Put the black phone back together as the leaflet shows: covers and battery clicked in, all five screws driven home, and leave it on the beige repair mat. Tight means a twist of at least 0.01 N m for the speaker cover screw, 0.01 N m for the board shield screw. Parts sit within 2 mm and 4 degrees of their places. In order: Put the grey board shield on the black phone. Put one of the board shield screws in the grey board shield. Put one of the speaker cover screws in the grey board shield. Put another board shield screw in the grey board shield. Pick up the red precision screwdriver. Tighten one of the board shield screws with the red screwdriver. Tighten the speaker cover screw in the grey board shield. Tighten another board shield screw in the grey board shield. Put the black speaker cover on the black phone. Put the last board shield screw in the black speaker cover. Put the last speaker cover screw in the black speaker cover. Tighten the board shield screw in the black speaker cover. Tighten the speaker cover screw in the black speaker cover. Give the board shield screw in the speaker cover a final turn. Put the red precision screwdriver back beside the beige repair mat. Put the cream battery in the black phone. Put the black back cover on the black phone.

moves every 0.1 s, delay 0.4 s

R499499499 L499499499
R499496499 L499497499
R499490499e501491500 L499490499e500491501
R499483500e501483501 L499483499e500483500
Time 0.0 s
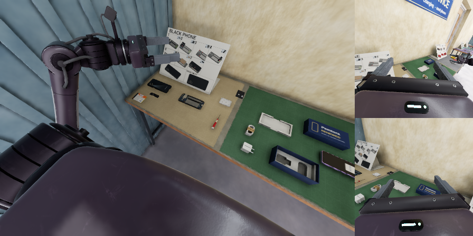C556 R652599280509507599597476493110e586594161 L494555353595507530530493405110e405607291 E527556

R499479499e501479501 L498480499e500480499
R499483499e500481500 L498483499e501482498
R499490499e500488500 L499490499e500489499
hold
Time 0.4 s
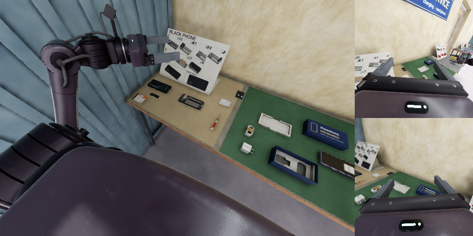C556 R652598280509507599597476492110e586593161 L495554353595507530530493405110e405606291 E527556

hold
hold
hold
hold
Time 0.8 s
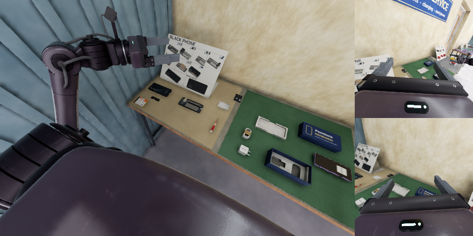C556 R652599280509507599597476493110e586594161 L494555353595507530530493405110e405607291 E527556

B503500503
B510499510
B520497519
B529496529
B537496537
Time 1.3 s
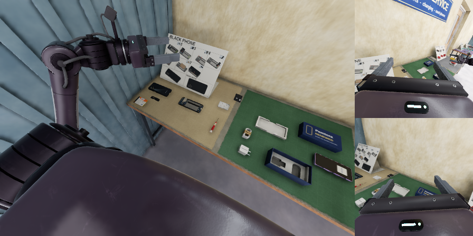C556 R652599280509507599597476493110e586593161 L494555353595507530530493405110e405607291 E527556

B544495543
B550495549
B553495552
B554495553
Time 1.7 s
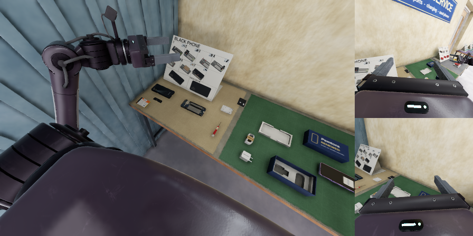C556 R652598280509507599597476492110e589594166 L495555353595507530530494405110e406607293 E527556

B553495553
B551495551
B547495547
R497498498 B541495541
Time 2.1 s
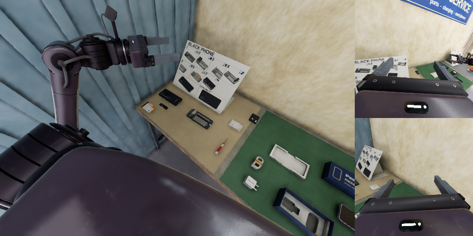C556 R652599280509507599597476493110e586593161 L495555353595507530530493405110e405607291 E527556

B534496534
B526497526
B517498517
hold
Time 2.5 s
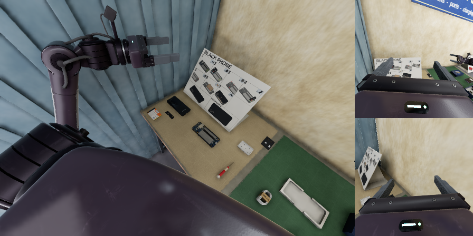C556 R652599280509507599597476493110e585593160 L494555353595507530530493405110e405607290 E527556

hold
hold
hold
hold
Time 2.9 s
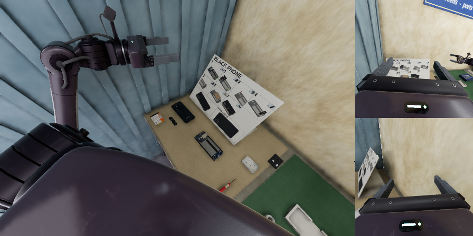C556 R651599279509507599597476493110e585593160 L494555352595507530530493405110e405607289 E527556

hold
hold
hold
hold
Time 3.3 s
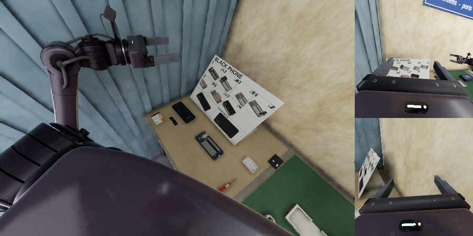C556 R652598280509507599597476492110e586594162 L494555353595507530530494405110e406607291 E527556

hold
E499500
E484498
E457495
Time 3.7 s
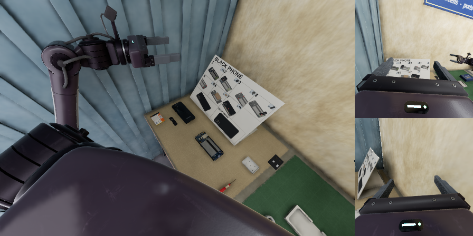C556 R652599280509507599597476493110e586593161 L494555353595507530530493405110e405607290 E527556

E431493
E420492
E432493
hold
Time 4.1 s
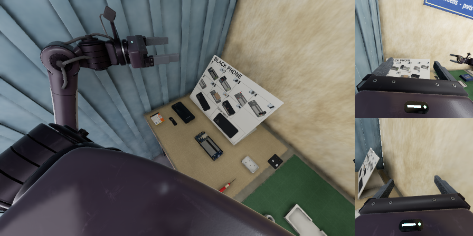C556 R651599282508507599597476494110e587594162 L493555353595507531532493405110e404607289 E526556

hold
hold
hold
hold
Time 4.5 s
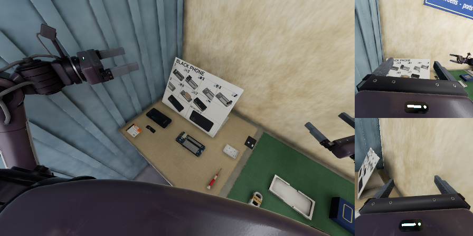C555 R633599321481507598595476520110e603594188 L461555347583507555556493417110e393607262 E511555

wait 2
R495506500493502506480
R491514502484504513500
R486520503477508519500
R483524503473512523500
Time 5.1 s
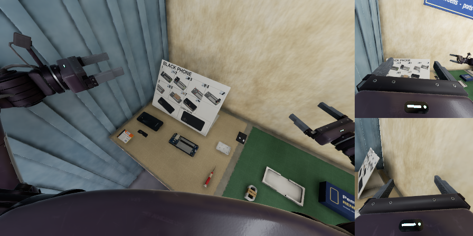C554 R623599334471507596593476530110e607594199 L450556342577507563564493423110e391607251 E505554

R482527502471515524500
R483527502471518523500
R484526502472521522500
R483527501473523521500
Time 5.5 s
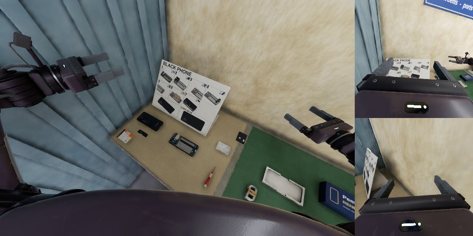C554 R620605335475523594597500526110e608593199 L450556342577507563564493423110e391607251 E505554

R482526501474525519500
R483524500476526517500
R488517499483522512500
R493511498489515507500
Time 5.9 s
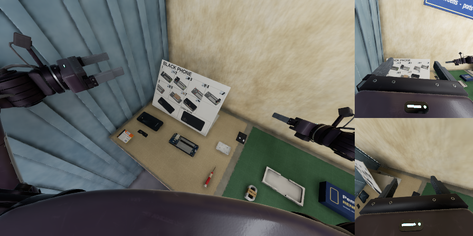C554 R613616336484552584594535496090e614590206 L450556342577507563564493423110e391607251 E505554

R493508498492512505500
R493508499492511504500
R494508498492511505500
R496508498492512505500e501501522
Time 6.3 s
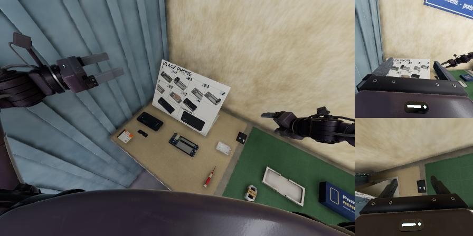C554 R606628336495578562569548445090e624580220 L450556342577507563564493423110e391607251 E505554

R494510498491514504500
R492511499491515503500
R490510499491516503500
R489510499490516504500e490516534
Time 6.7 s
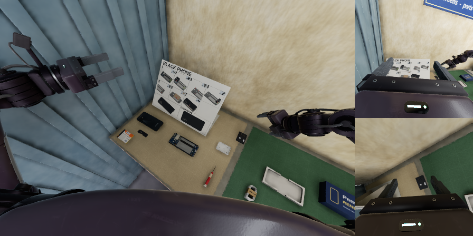C554 R603632337500585552554544428090e628570230 L450556342577507563564493423110e391607251 E505554

R490510500491515503500e497494533
R492509500492515501500e501480531
R493508498492515500500e500476531
R494508498492515501500e498476530
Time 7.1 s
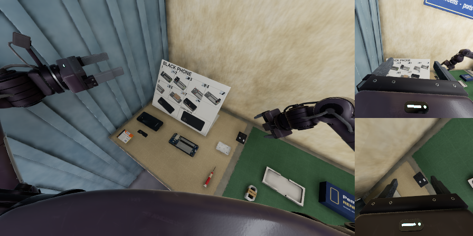C554 R601636336505591541536536414090e624581242 L450555342577507563564493423110e391607251 E505554

R493509498493515501500e495477530
R492510498492517499500e492477533
R491511498491519498500e486477539
R491511499491519498500e482480539
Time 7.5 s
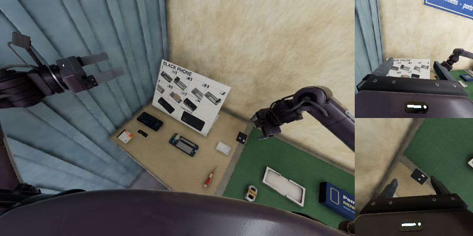C554 R596642336511596524510523403090e624575255 L450555342577507563564493423110e391607250 E505554

R491511499491519497500e480482536
R492511498492519496500e476485536
R493508498493516496500e477489530
R495505498496511498500e485494518
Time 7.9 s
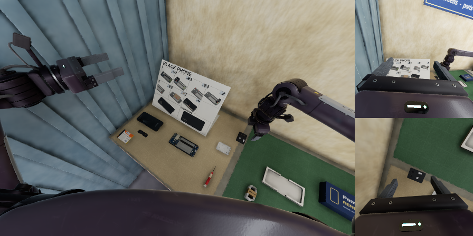C554 R593647336516598509484511402090e620565269 L450556342577507563564493423110e391608250 E505554

R498502498498505499500e491497510
hold
R500500499500500500500
hold
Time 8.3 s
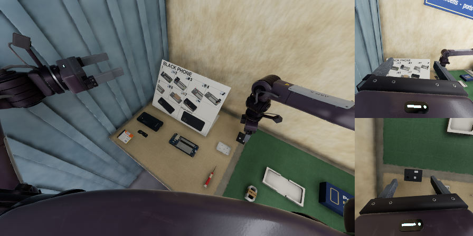C554 R590651336520598493460502408090e611558284 L450556342577507563564493423110e391608250 E505554

hold
R500499499
hold
R500498498
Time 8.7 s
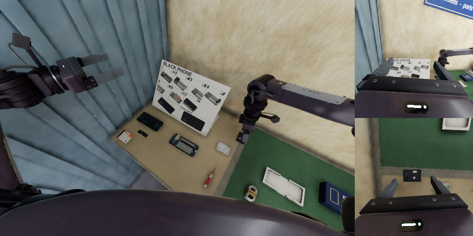C554 R589652336521597488453500412090e609557286 L450556341577507563564493423110e391608250 E505554

hold
R500499498
hold
hold
R503507499500502500487e497500503
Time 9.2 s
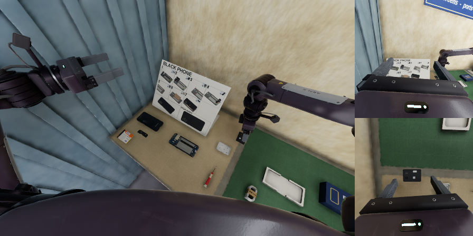C554 R589652336521597489453500412090e609557286 L450556342577507563564493423110e391608250 E505554

R505516499500503500500e494501507
R506524500500505500500e491500509
R507529500500506500500e490505509
R506526500e492511507
R503520499e494509504
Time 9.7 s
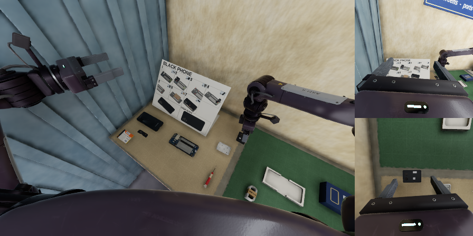C554 R590654335521597488452500412090e609556286 L450555342577507563564493423110e391607250 E505554

R501511499501500500500
R500505499
hold
R500501499
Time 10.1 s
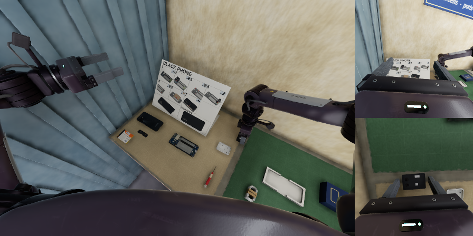C554 R592666336520597486446499416077e606559289 L450555342577507563564493423110e391607250 E505554

hold
hold
hold
R500501499500500501488
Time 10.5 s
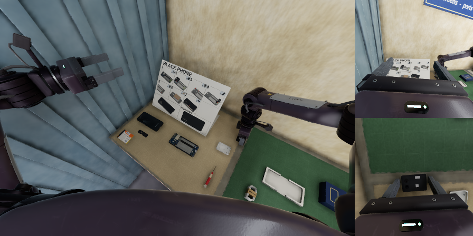C554 R593668336521597487446500416077e605560290 L450556342577507563564493423110e392608250 E505554

hold
hold
R500501499499500500500
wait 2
R500499498500500500497
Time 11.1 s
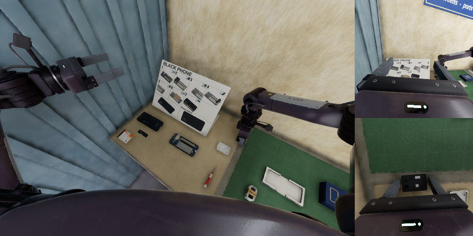C554 R593668336520597488446501416073e605560289 L450556342577507563564493423110e392608250 E505554

R500493498
R499486498500499501500
R491482496499492503500
R481483493498484504500
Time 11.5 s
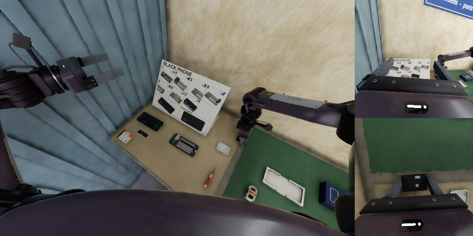C554 R593668336521597487446500416067e605560290 L450556342577507563564493423110e392608250 E505554

R469489492498475507500
R459496490497466509500
R456499490498462509500
R456499490499462508500e493495507
